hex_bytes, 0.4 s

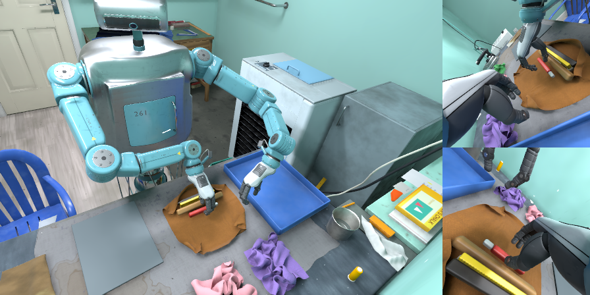R 12 771 585, 3 100 -5, 50 -6 -86, 31, tips 15 24 124, 21 70 125, 4 70 125. L 170 701 586, 3 100 -9, 75 4 66, 40, tips 15 -20 125, 21 -74 125, 4 -75 125. Base. Camera 814, 6 64 77, 100 -9 0

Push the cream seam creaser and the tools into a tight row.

7F877A856AB37F87E79727FE7D980080182280080082A80080080080080080080096F800800800800800800800800800800800800
